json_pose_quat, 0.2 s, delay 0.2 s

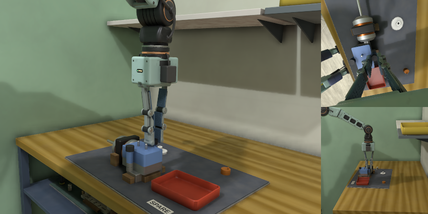R 536 162 96, 0 -1 -100, 100 5 0, 17. Base. Camera 95 -313 288, 68 71 -19, 72 -69 3
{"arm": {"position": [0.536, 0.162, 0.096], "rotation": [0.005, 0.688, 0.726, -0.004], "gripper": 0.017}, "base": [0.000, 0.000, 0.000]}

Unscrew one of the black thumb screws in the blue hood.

{"arm": {"position": [0.535, 0.162, 0.095], "rotation": [0.000, 0.306, 0.952, -0.004], "gripper": 0.012}}
